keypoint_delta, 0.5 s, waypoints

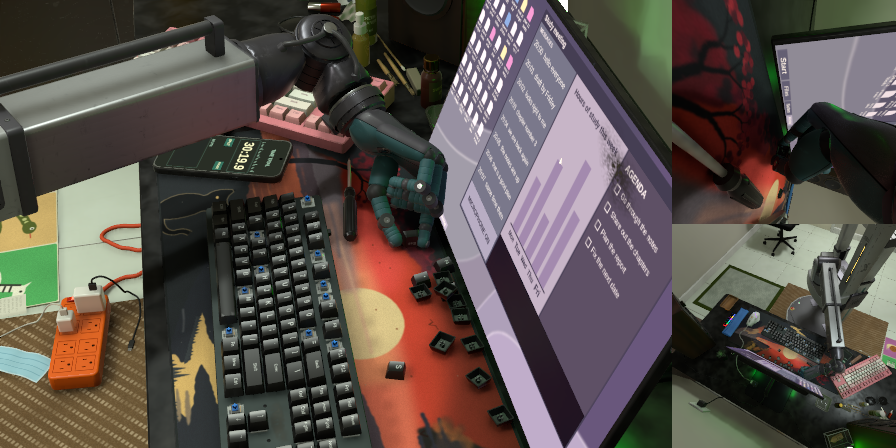R 47 723 857, -9 62 -78, 100 2 -9, 0, tips 16 35 122, 15 64 122, 7 34 81, -8 30 73, -17 31 66. Camera 739, -3 63 77, 100 4 0

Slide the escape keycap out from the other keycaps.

R500501500t501504499i501498500m500500500r500500499l500500501
